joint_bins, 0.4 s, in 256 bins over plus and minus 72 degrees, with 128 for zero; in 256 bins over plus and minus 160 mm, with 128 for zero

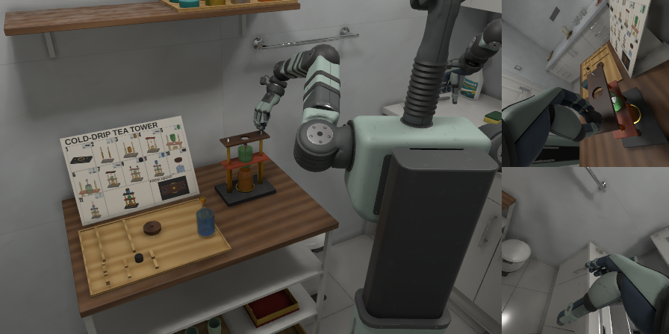R joints 164 52 57 126 75 -16 -20, 419 -238 427, 0 0 -100, 100 0 0, 81, tips 13 -10 103, 18 89 104, 3 90 105, -11 90 102. L joints 120 -10 -26 66 7 -85 125, 526 333 267, 0 2 -100, 81 -59 -2, 16, tips 12 -23 104, 20 -53 105, 5 -50 105, -8 -36 47. Torso joints 757. Base. Camera -768 360 879, 85 1 -52, 1 -100 0

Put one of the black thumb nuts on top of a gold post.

128 128 128 128 128 128 128 255 128 128 128 128 128 128 128 128 128 128 128 128 126 128 129 128 129 130 129 2 128 128 128 128 128 128 128 128 128 128 128 128 128 128 128 128
